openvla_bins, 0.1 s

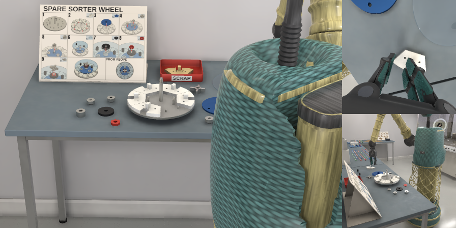R 386 -83 2045, -1 88 47, 57 -38 73, 30. Base. Camera 958, 2 -88 -47

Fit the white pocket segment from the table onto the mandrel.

136 126 133 128 128 128 69 128 128 128
